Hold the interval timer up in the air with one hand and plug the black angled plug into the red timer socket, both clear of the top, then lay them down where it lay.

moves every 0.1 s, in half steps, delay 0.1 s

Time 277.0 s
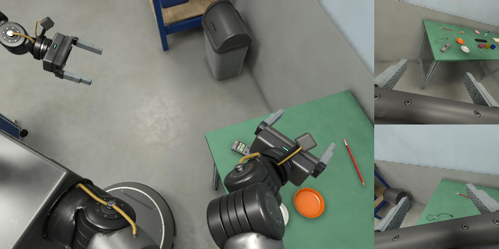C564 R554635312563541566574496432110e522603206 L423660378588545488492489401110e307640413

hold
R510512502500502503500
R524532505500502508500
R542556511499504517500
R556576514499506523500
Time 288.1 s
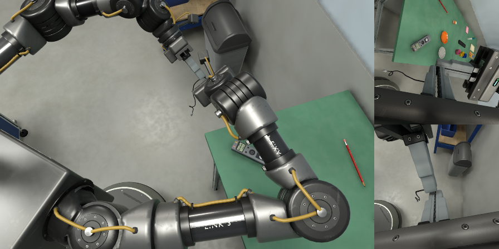C564 R504669369484573567580470552001e546627271 L501667369558562447516427433006e397629397

R500500500500500500521
hold
hold
hold
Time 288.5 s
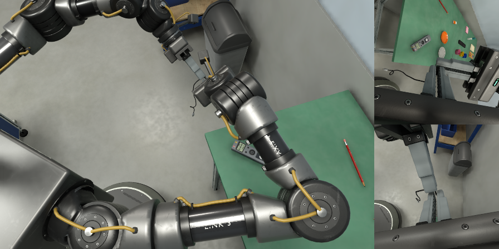C564 R504669369484573567580470552012e546627271 L501667369558562447516427433006e397629397

R499500499500500500507
R509504486
R523512471500500500524e504504456
R537530461497496503500
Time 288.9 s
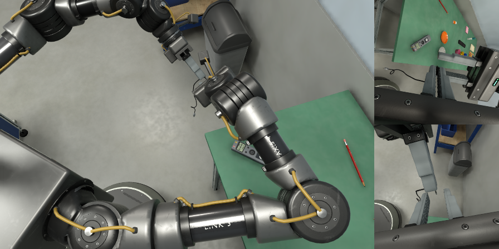C564 R504669368484573567580470552029e546628270 L501667369558561447516427433006e397629397

R548552457494492505522
R552574462490488509500
R550586469487484509505
R547590471487482509500
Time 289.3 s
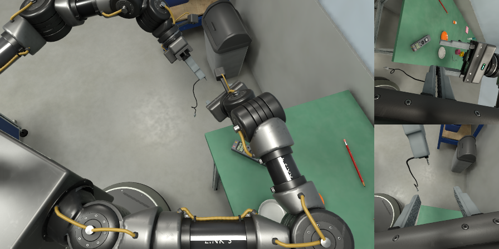C564 R515681359477575561577476559070e547634257 L501666369558562447516427433006e397629397

R544590468487482509500
R543588464485480508500
R545586460487480506500
R546584459488480505500
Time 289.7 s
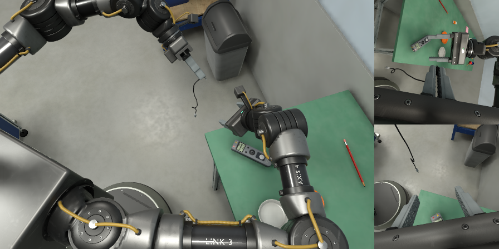C564 R523698353465579551571486569070e547638256 L501667369558562447516427433006e397629397

R546584456487478504500e499510520
R545578457487476504500
R543574456489478502500
R534558464490482501500
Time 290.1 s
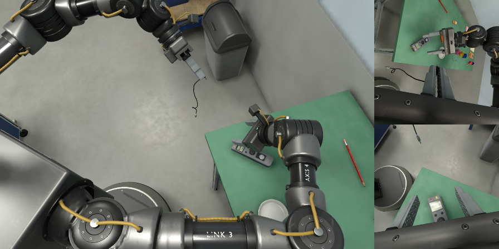C564 R534717343454581536557496582070e547642261 L501667369558562447516427433006e397628397

R526542472492486500500
R514522485
hold
hold
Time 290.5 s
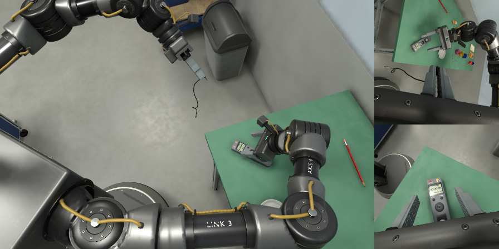C564 R538725338451582529550500586070e547643265 L501667369558562447516427433006e397629397

hold
hold
R496516501500498500492
R490532504500498500482
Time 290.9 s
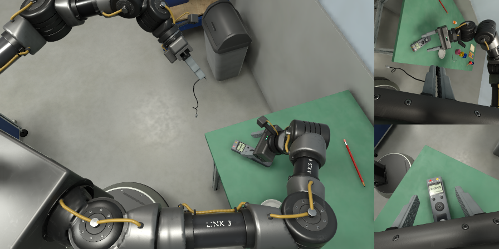C564 R538725338452583528551500586070e547643265 L501667369558562447516427433006e397629397

R486546505
R486548505 L500500500
R487544504500498500500
R490534501
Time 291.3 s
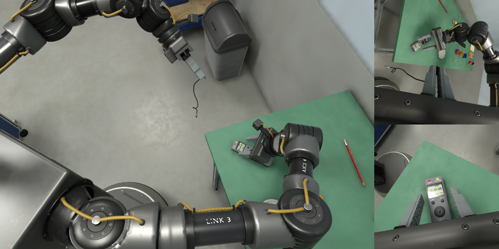C564 R536733339451583528550500587052e546647268 L501667369558562447516427433006e397629397

R493518501
R497506500
hold
R500500500500500500460
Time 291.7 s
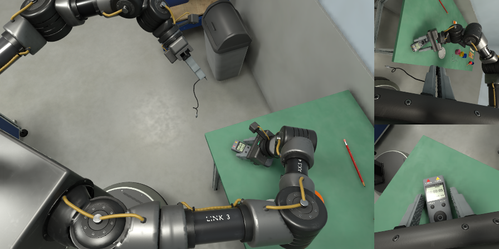C564 R534738339451583527549500587052e546649269 L501667369558562447516427433006e397629397

R500500500500500500460
R500500500500500500460
R500498500500500500460
R500498500500500500490
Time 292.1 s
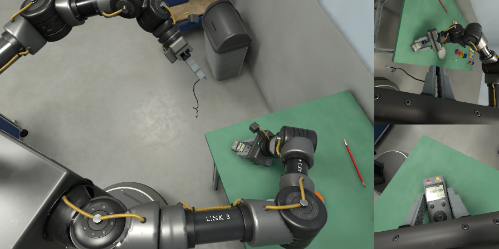C564 R534738339451583527549500587040e546650269 L501667369558562447516427433006e397629397

R499498501500500500490
R499500501500500500490
hold
hold
hold
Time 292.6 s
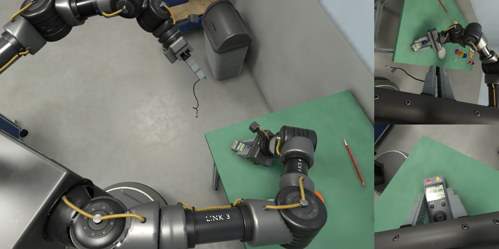C564 R534738340451583527549500587039e546650269 L501667369558562447516427433006e397629397

hold
R500474500 L492496497496498498500
R497446500 L485494495492496497500
R484420509506504500500 L475490493488492492500
R467404517510506505500 L469486490485490489500
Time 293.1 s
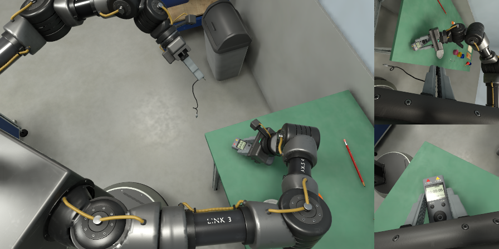C564 R534731340451583528549500587039e546647268 L499666369560559446516425436006e395631399

R453396523514506506500 L462482488484488488500
R448398528515508508500 L461480487482488486500
R446400530517508509500 L461482487481488488500
R446398527518506508500 L461482487481488488500
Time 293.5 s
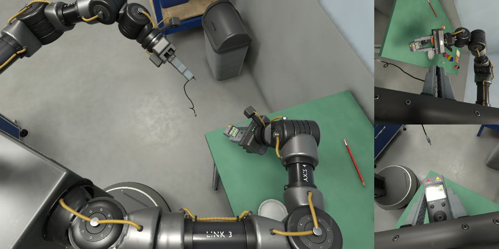C564 R525710345450577539554494584039e547642259 L492662366570547446515417447006e384642406

R448396526517504507500 L460482488481488488500
R448396523517504507500 L462482488481488488500
R448394520518502505500 L475488485484490488500
R449396519518502505500e500476482 L491494481488492492500
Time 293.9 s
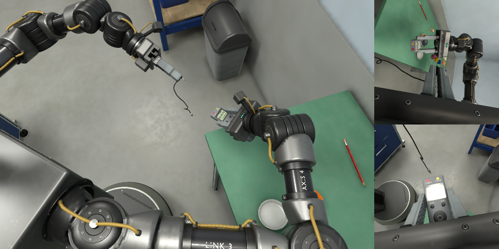C564 R514689350448570549558486580039e546638253 L484659364578533447512409460006e373654410

R452400516517502504500e499474487 L505500482493496495500
R455406513515500502500 L515504484
R464424511513500502500 L516506488
R475446509510500502500 L515506489
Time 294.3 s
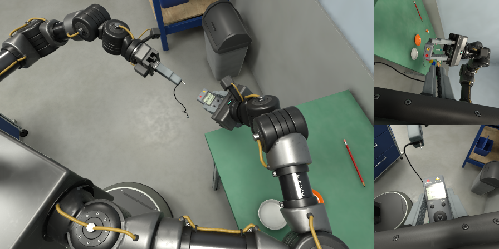C564 R504669353448563557559478578039e546633250 L485659360580529448510407464006e371660408

R486472505 L513506491
L513506491
L509502495
hold
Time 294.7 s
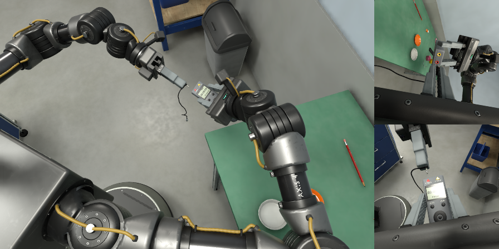C564 R502664354447561559559476577039e546632250 L488660358580529447510407464006e374660407

hold
hold
hold
hold
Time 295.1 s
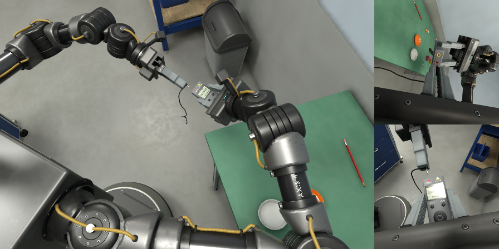C564 R502664354447561559559476577039e546632250 L488660358580529448510407464006e375660407

hold
hold
hold
hold
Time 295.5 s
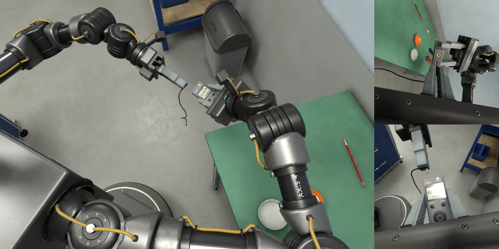C564 R502664354447561559559476577039e546632250 L488660358580529448510407464006e375660407

L501502499499500499500
L506502497496502496500
L506504497496504496500
L506502497496504496500
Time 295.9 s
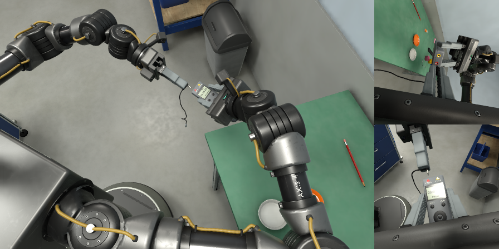C564 R502664354447561559559476577039e546632250 L489661358580526446507406465006e375662406

hold
hold
hold
L499500499
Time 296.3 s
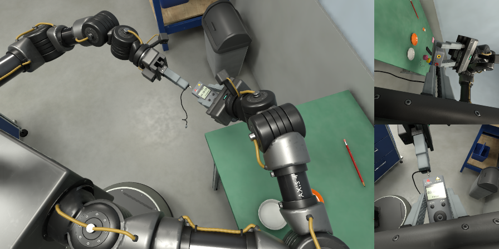C564 R502664354447561559559476577039e546632250 L490661358580525445506406466006e375663406

hold
hold
hold
hold
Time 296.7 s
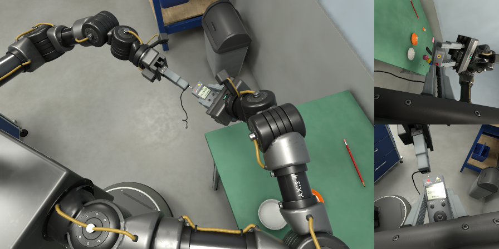C564 R502664354447561559559476577039e546632250 L490661358580525445506406466006e375663406

hold
hold
L503502497
L506502495
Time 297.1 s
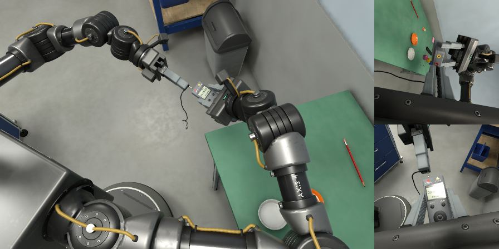C564 R502664354447561559559476577039e546632250 L490661358580525445506406466006e375663406

L507502493
L507502493
L507504493
L507504493
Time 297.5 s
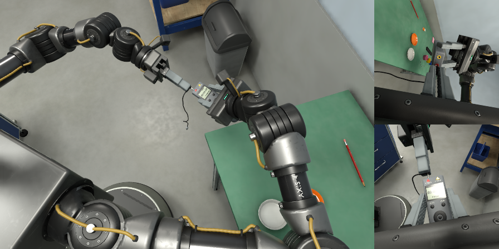C564 R502664353447561559559476577039e546632250 L491662357580525445506406466006e377663405

hold
hold
hold
hold
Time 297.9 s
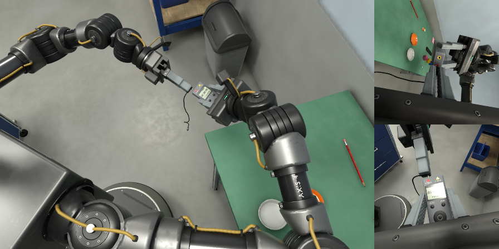C564 R502664353447561559559476577039e546632250 L492662356580525445506406466006e377663405

L504502496
L509504495
L512506492
L513506491
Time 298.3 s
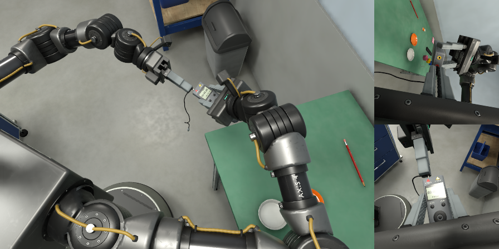C564 R503664353448561559559476577039e546632250 L492662356580525445506406466006e378663404

L512506489
L512506489
hold
hold
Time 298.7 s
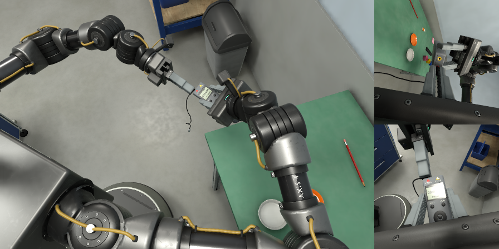C564 R503664353448562559559476577039e546632250 L494663355580524445506406467006e379664404

L502502496
L497500500
L494498503
L493496504
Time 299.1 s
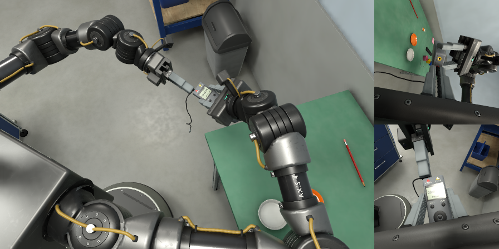C564 R503664353448561559559476577039e546632250 L493662356580524445506406466006e379663404

L494498503
hold
hold
hold
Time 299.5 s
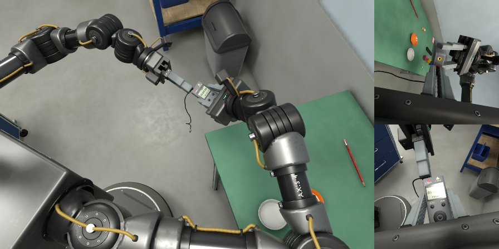C564 R502664354447561559559476577039e546632250 L492662356580525445506406466006e378663404

hold
hold
L500500500500500500516
hold
hold
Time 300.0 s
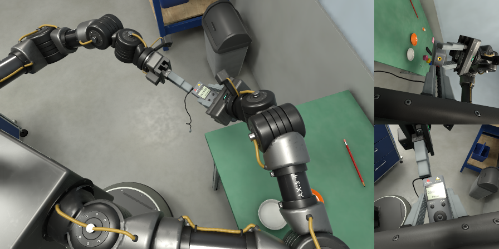C564 R502664354447561559559476577039e546632250 L492662356580525445506406466011e378663404

hold
L496498501500500500506
L481494512
R502498496 L462490523500500500507
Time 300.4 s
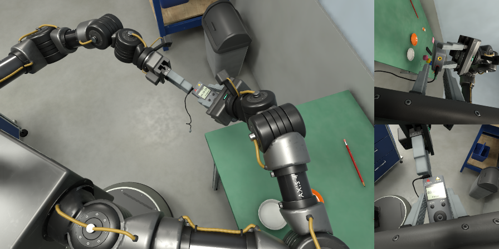C564 R502664354447561559559476577039e546632250 L492662356580525445506406466028e378663404

R516498482497498500500 L440486538
R533498465496498498500 L425484546500500500505
R555500442493498498500 L420484548
R570502426492498497500 L424486547
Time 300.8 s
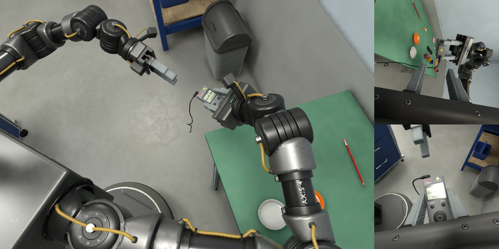C564 R507664349447562558558477578039e546632247 L479659364580525446506406466040e367663409

R581500416489498497500 L439488536
R582500415489496497500 L456492526
R581500416488496495500 L477496513
R576502423488496495500
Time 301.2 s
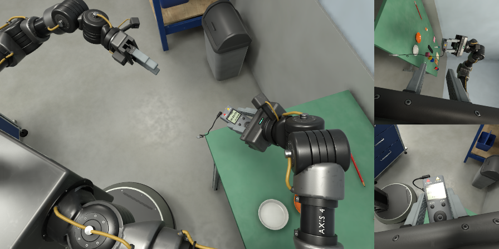C564 R523664332447567552556481581039e543631236 L468657371580525445506406466040e354662413

R558502442
R536502462493498498500
R523500474
R519500480496500498500e497490500
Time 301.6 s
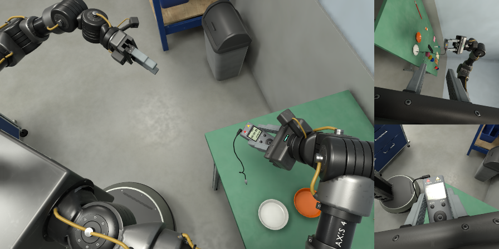C564 R534664320448571548555485582039e543630234 L468657371580525445506406466040e353662413

R519500480496500498500e496482496
R521500478e496474493 Le501500501
R522500477497498500500e495472491
R527502473496498498500e495468494
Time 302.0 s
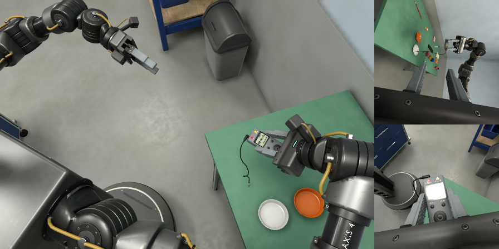C564 R538665317448572546554486583039e542627233 L468657371580525445506406466040e353662413

R533508468494498497500e494462497
R537516464492498497500e494458500
R537518464492498497500e496462504
R525544483492498497500
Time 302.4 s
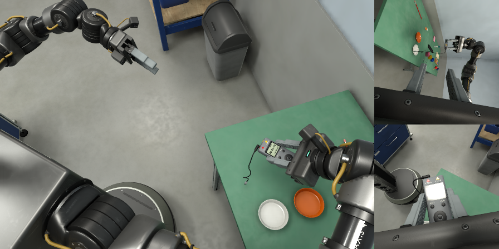C564 R545667310448574543553488584039e541620232 L468657371580525445506406466040e353661413

R505578512492498497500
R488600532490498498500e513530526
R478600544492500497500e514542528
R473600548494500497500e512538532
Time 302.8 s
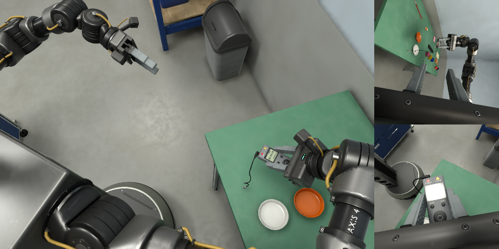C564 R546683313448577537551493586039e542620236 L468657371580525445506406466040e353662413

R472600550494500497500e514536539
R472598550494500497500
R472598550494500497500
R472598550496500498500
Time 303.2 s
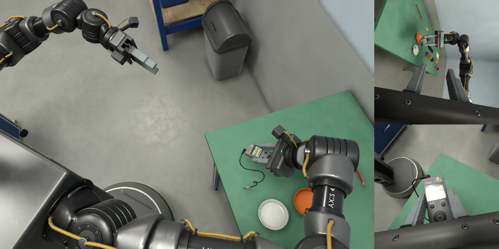C564 R540706324450580532550497587039e546628248 L468657371580525445506406466040e353662413

R473600548494500497500
R473598548494500497500
R475596550494500497500
R484582544497500497500
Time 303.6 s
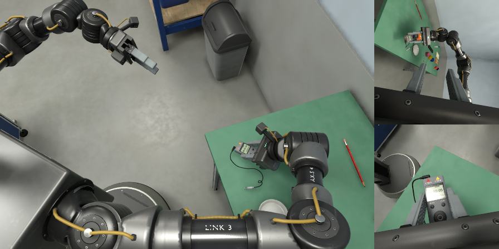C564 R535724333450582528549500587039e547633259 L468657371580525445506406466040e353662413

R494566538
R503546524
R504530510
R504514502
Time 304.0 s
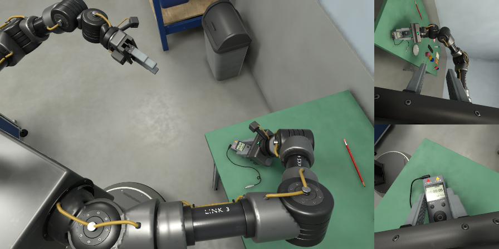C564 R534736339451583528549500587039e546640271 L468657372580525445506406466040e353662413

hold
R500500500
hold
hold
